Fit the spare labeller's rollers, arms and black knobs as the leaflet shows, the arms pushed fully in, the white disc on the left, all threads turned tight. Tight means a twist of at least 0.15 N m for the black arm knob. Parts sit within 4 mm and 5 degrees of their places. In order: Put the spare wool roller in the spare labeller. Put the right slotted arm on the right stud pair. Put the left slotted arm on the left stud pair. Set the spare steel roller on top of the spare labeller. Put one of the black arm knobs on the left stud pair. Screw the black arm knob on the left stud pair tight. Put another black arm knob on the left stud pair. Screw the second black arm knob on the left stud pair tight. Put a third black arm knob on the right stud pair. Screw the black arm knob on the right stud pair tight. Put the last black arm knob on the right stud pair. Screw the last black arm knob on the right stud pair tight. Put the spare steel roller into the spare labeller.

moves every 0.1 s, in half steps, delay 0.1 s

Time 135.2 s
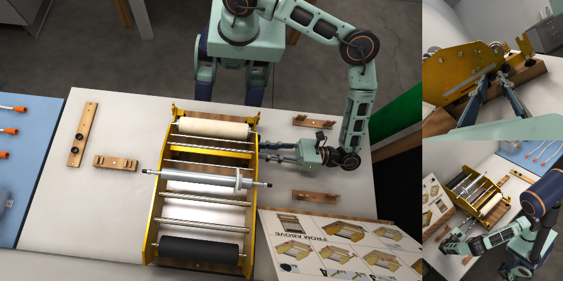C571 R550696314401500511511506599029e608634369

R499500502614502490500
R500502500614500490500
R500498500606500490500e479480474
R500500500566500493500
R500500500523500498500
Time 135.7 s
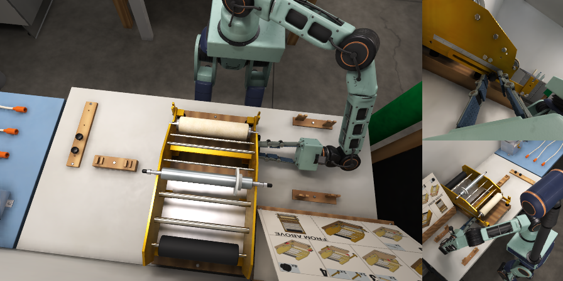C571 R550696314401501511507424564029e602629362

hold
hold
R500502500452500505488
R500500500404500509500
R500500500388500511500
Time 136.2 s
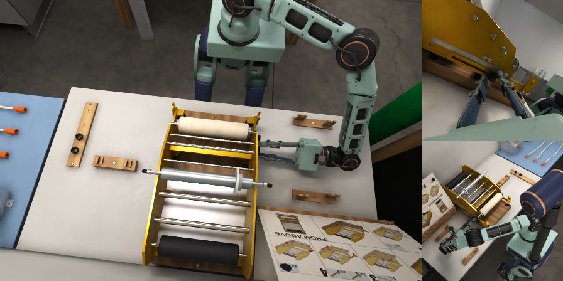C571 R549696314401500511509449586024e604631364

R502498501384500511500e526524533
R502496501386500510500
R502496504385500512500e523530538
R502496504387502513490
R499500502533500497500
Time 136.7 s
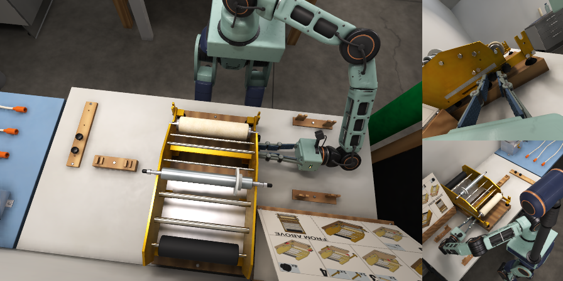C571 R549695313401500510509552585024e610638373

hold
hold
hold
hold
R500504500463502502500
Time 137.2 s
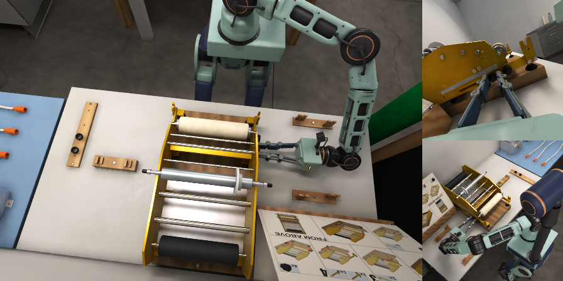C571 R549695313401500511511520597023e608635370

R500504500425502506500
R500502500410500506500e517526532
R499502502415498507500
R499502502445500505500
hold
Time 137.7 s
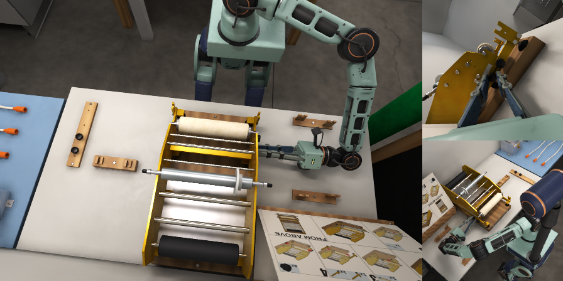C571 R550696313401501511508576565022e611641376

hold
hold
R500500500500500500500
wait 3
R500500500500500500510
R500500500500500500507
hold
